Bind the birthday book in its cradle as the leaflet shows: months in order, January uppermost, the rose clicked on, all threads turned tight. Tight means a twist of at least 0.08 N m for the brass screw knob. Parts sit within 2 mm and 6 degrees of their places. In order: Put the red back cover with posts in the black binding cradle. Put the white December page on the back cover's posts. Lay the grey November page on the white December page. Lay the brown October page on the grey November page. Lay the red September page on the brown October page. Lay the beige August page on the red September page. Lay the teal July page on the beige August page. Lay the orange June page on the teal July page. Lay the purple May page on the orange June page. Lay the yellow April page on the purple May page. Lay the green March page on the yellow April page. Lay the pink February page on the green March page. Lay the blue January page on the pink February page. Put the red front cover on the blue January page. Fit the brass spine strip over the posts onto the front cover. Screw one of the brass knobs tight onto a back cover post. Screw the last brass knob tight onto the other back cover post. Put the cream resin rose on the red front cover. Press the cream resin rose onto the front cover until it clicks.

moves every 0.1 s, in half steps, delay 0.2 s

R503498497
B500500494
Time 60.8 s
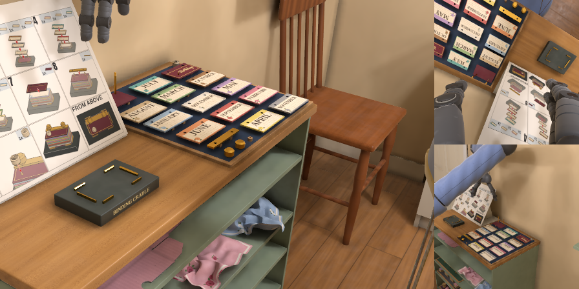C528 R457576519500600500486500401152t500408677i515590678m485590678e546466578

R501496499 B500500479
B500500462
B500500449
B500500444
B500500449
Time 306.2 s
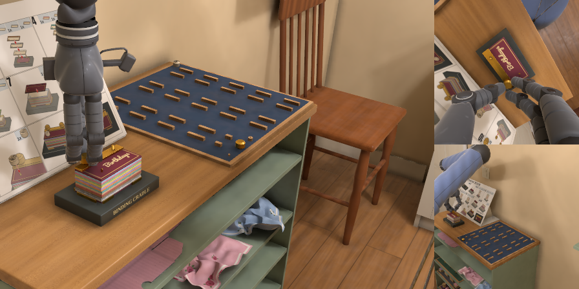C528 R455611455500600500525500403004t500486675i515518678m485508676e519489537

R504502504500600500500e491538519
R504502504501600499500
R504502501501600499500
R507502501500598500500e494534513
R507500501501596501500t500503499
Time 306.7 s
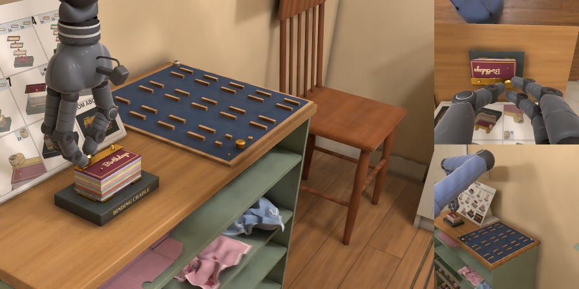C528 R456611457500600500436500423004t500486675i515518678m485508676e517498542

R507502498500568500500t500501499i500497499e496518504
R504502498501530499500t500499500i500501500e498498496
Rt500498500i500502500m500502500
Rt500497500i500503500m500504500
Rt500496500i500504500m500505500
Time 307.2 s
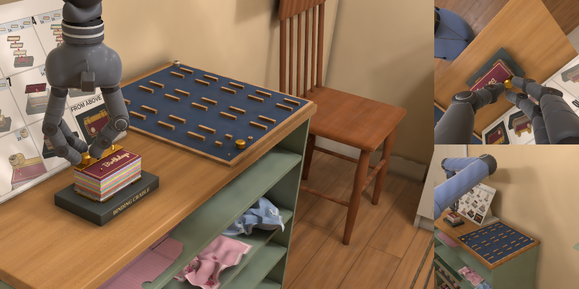C528 R457611457500600500402500480005t500486675i515519678m485508676e516502544

Rt500492501i500507500m500511501
Rt500493501i500505500m500511502
Ri500501500m500509502
R498498496500472500500t500497500i500498500m500505501e501490493
R495496493499432501500
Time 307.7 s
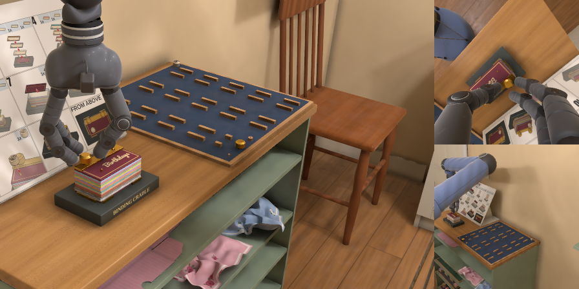C528 R457612457500600500402500480021t500478676i515526678m485518677e516502544

R495494493499408501500t500499500m500502500
R495496493501400501500i500499500e505468480
R495498493501400501500e504466474
R497496492500400500500e504470477
R498498493500400500500e506470478
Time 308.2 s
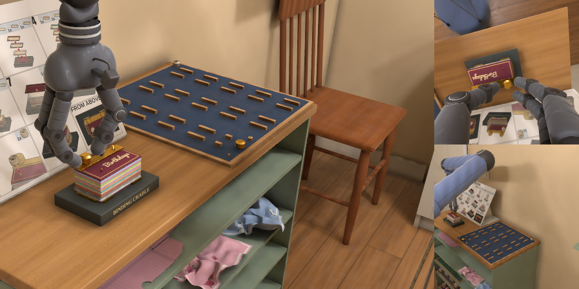C528 R456612456500600500431500428026t500475676i515524678m485523678e517496541

R498498493500400500500
R501498490500400500500
R501496490499400501500e509466475
R502498491499396501500e511460473
R505496491500396500500
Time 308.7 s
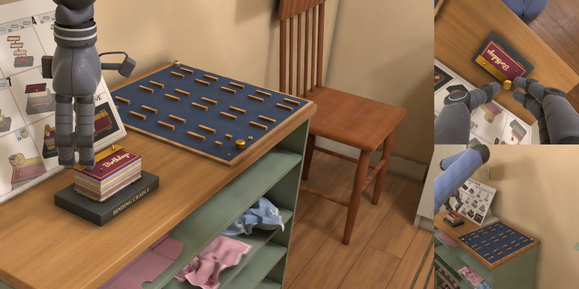C528 R455612455501600500517500401026t500475676i515524678m485524678e519487534

R505496491501394501500
R505496491499396501500e511464473
R507498495499396501500e513464471
R508498497500394500500e514464470
R508498497500396500500e514466467
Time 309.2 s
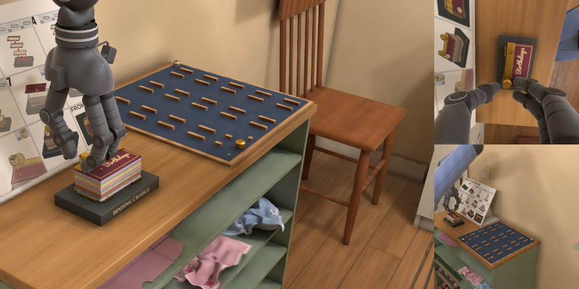C528 R456611453500600500591500458026t500475676i515524678m485524678e522475526

R506496497499396501500e515466468
R507496498499396501500
R508496500500396500500
R507498501501396501500e516468461
R506498503499394501500t500504500i500495500m500496500
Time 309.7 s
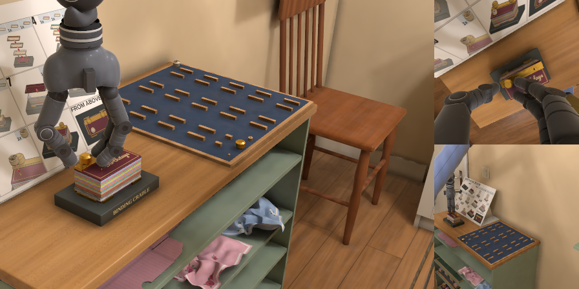C528 R457611453500600500586500552026t500475676i515524678m485524678e527465517

R506498503500394500500e518470457
R504498504500396500500t500504500i500495500m500496500
R503496503500394500500t500504500i500500499m500496500
R502496504500402500500t500504500i500500499m500496500
R501498501499440501500t500504500m500496500
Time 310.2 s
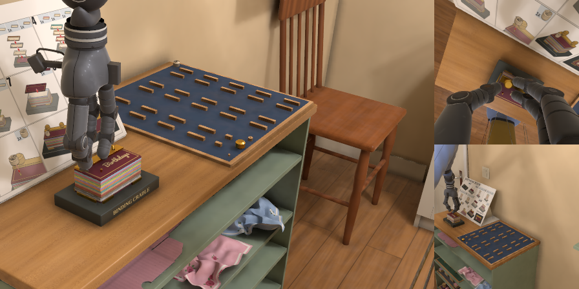C528 R459612454500600500505499600019t500479676i515521679m485520678e532455506

R501498499499490501500t500504500m500496500e490514520
R501498496500548500500t500499500m500501500e467548575
R500498494500590500500t500501499i500497499m500499499
R500500494500606500500t500504498i500495498m500497498
R500498492500606500500t500507497i500494498m500495498
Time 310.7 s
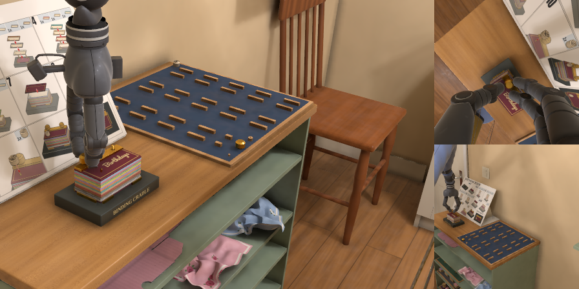C528 R459611454500600500473500596012t500484676i515522678m485515678e532456508

R500498492501604499500t500506498i500495499
R498500493501606499500
R497500494500606500500t500501500i500497500m500500501e478544531
R496500496500606500500t500500501i500498500m500501501
R494500497501604499500
